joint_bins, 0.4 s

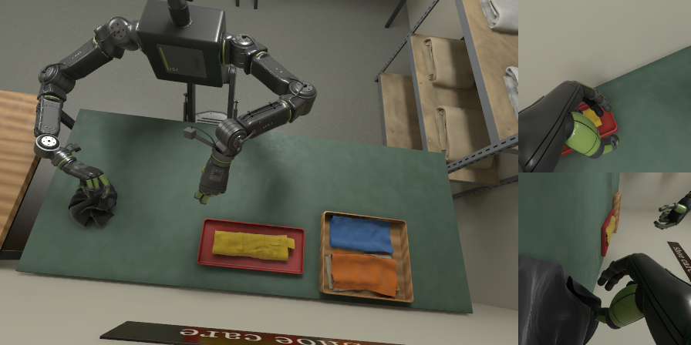R joints 55 55 -52 83 120 -45 -116, 610 -242 82, 78 23 -59, -19 97 13, 31, tips 15 24 125, 24 70 125, 6 70 125, -10 40 66, -22 39 60. L joints 106 46 -86 91 86 -66 55, 579 154 247, 0 -35 -94, -100 1 -1, 38, tips 15 -20 124, 24 -73 125, 6 -73 125, -10 -40 66, -21 -39 60. Torso joints 380. Base. Camera 782 296 1005, -34 4 -94, -10 99 8

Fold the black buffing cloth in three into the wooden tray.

128 127 126 129 123 133 129 83 128 128 128 128 128 128 128 128 128 128 128 128 128 128 128 128 128 128 128 128 128 128 101 128 128 128 128 128 128 128 128 128 128 128 128 128 128 128 128 128 128 128
